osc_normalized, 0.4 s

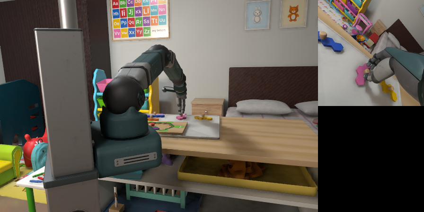R 543 607 48, 0 0 -100, 64 77 0, 22, tips 15 28 124, 24 65 125, 7 65 125. Base. Camera -102 -684 371, 36 91 -19, 93 -37 -3

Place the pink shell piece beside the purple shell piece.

[0.002, -0.001, -0.057, -0.005, 0.004, 0.001, 0.63, 0.000, 0.011, 0.001, 0.002, -0.004, 0.002, 0.000, -0.010, 0.001, 0.000, 0.000, 0.000]
